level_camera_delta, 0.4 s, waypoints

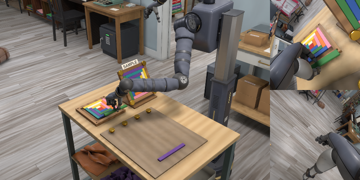R 108 601 1992, 0 100 0, -76 0 65, 96, tips 15 -12 123, 21 106 124, 4 106 125, -13 107 122, -28 104 102. L -126 921 1367, -5 100 -4, 66 0 -75, 6, tips 15 -32 124, 15 -62 124, 7 -44 67, -10 -41 59, -21 -41 54. Base. Camera 992, -1 51 86, 100 2 0

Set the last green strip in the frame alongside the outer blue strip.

R500500500 L457528526499500501494t500497500i500503499m500500500r500500500l500500500 B500500500
